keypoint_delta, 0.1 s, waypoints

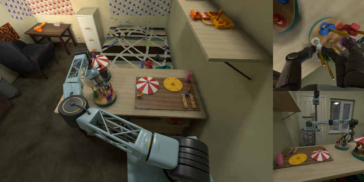R -340 771 666, 12 98 -13, 71 -17 -68, 13, tips 0 -19 176, 30 97 176, 0 17 178, -30 95 176. Camera 896, 0 79 61, 100 0 0

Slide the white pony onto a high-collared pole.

R500499499503500499497502505t500499500i500500500m500500500r500500500
